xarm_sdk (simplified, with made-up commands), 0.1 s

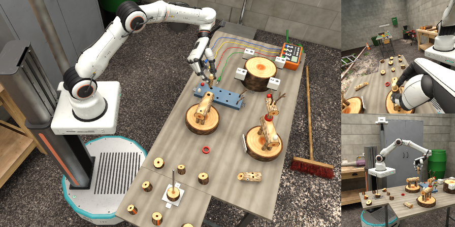R 645 108 1096, 43 -55 -71, -79 -61 -1, 6, tips 22 48 177, 23 87 178, 9 64 89, -14 60 80, -31 60 72. Base. Camera 446 -801 2026, 0 60 -80, 100 -1 0
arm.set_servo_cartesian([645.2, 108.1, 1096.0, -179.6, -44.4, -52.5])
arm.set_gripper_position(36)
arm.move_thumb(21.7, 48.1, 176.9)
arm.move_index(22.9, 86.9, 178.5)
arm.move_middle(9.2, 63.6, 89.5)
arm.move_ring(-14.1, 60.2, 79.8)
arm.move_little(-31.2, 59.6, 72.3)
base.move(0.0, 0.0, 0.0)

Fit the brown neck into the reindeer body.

arm.set_servo_cartesian([640.4, 88.9, 1082.6, -180.3, -44.1, -54.1])
arm.set_gripper_position(0)
arm.move_thumb(24.3, 65.1, 171.8)
arm.move_index(25.1, 69.8, 173.2)
arm.move_middle(9.1, 63.2, 89.7)
arm.move_ring(-14.3, 60.6, 79.6)
arm.move_little(-30.3, 58.9, 72.0)
base.move(0.0, 0.1, 0.0)
